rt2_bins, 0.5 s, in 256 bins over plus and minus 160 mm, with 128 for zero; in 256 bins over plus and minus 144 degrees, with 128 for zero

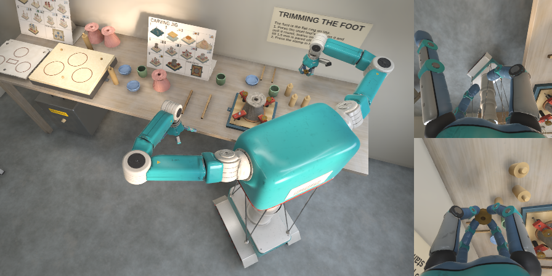R 450 -428 183, 9 -11 -99, 16 98 -10, 23, tips 0 -17 123, 18 0 123, 0 19 122, -18 0 123. L 352 377 174, 0 1 -100, 100 -5 0, 22, tips 0 18 111, 94 0 110, 0 -17 111, -94 0 110. Base. Camera -308 513 1256, 47 -21 -86, -41 -91 0

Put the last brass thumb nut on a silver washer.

0 118 232 127 128 128 119 239 128 128 128 128 128 128 128 128 128 128 128 128 128 128 128 128 128 128 210 128 128 128 128 128 128 128 128 128 128 128 128 128 128 128
